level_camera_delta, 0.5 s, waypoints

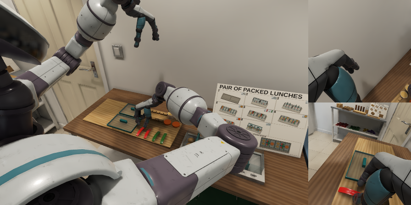R -108 657 746, -15 95 -26, -84 2 54, 9, tips 21 37 153, 23 79 155, 9 54 93. L -50 229 889, 0 100 0, -66 0 -75, 119, tips 22 14 152, 30 -130 154, 6 -130 154. Base. Camera 716, -3 57 82, 100 6 0

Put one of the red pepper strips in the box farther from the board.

R500528500500501500501t500500500i501499501m500500500 L500500499500500500500 B500500500
